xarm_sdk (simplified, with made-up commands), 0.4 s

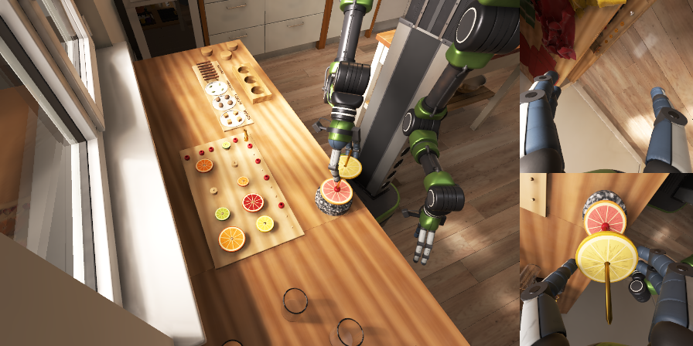R 488 225 1022, -12 28 -95, -92 -38 0, 81, tips 0 -50 145, 12 48 146, -12 49 146. L 289 477 717, 31 34 -89, -76 -47 -45, 126, tips 0 75 145, 12 -74 147, -12 -74 147. Base. Camera 956 525 1640, -33 -52 -79, -84 54 0
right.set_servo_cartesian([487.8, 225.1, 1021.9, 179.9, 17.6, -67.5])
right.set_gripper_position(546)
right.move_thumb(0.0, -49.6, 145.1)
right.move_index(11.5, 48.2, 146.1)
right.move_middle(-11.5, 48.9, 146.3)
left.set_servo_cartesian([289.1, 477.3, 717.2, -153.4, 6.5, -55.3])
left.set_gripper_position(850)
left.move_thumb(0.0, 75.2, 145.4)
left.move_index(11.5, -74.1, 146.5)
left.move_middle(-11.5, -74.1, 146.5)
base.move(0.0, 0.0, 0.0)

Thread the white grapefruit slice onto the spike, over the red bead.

right.set_servo_cartesian([487.3, 224.8, 930.2, 180.0, 18.7, -67.4])
right.set_gripper_position(448)
right.move_thumb(0.0, -45.5, 145.3)
right.move_index(11.5, 44.3, 146.2)
right.move_middle(-11.5, 45.9, 146.4)
left.set_servo_cartesian([288.9, 477.5, 717.1, -153.4, 6.5, -55.2])
